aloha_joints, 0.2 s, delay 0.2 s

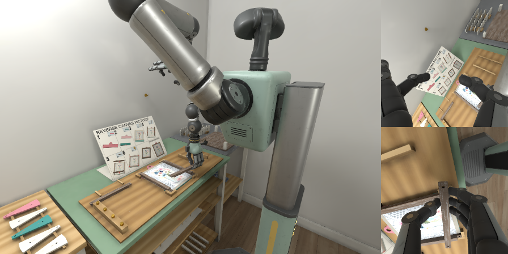R joints 93 9 -117 117 -66 -10 27, 355 -23 79, 1 -2 -100, -98 19 -1, 11, tips 0 -15 144, 23 14 146, 0 14 146, -23 14 147. L joints 146 33 -99 128 -62 2 -146, 498 13 547, 68 -35 -65, -73 -45 -52, 53, tips 0 36 132, 23 -103 129, 0 -34 134, -23 -102 129. Torso joints 794. Base. Camera -177 715 611, 57 -76 -32, -79 -61 2
[2.551, 0.583, -1.729, 2.234, -1.079, 0.043, -2.545, 0.42, 0.000, 0.036, 0.132, 0.023, -0.103, 0.129, 0.000, -0.034, 0.134, -0.023, -0.102, 0.129, 1.622, 0.157, -2.042, 2.047, -1.150, -0.168, 0.471, 0.09, 0.000, -0.015, 0.144, 0.023, 0.014, 0.146, 0.000, 0.014, 0.146, -0.023, 0.014, 0.147, 0.794, 0.000, 0.000, 0.000]

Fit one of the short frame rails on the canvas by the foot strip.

[2.551, 0.583, -1.729, 2.234, -1.078, 0.043, -2.545, 0.42, 0.000, 0.036, 0.132, 0.023, -0.102, 0.130, 0.000, -0.035, 0.134, -0.023, -0.102, 0.129, 1.616, -0.062, -2.074, 2.016, -1.230, -0.294, 0.501, 0.00, 0.000, 0.008, 0.132, 0.023, 0.001, 0.142, 0.000, 0.001, 0.142, -0.023, 0.001, 0.141, 0.794, 0.000, 0.000, 0.000]
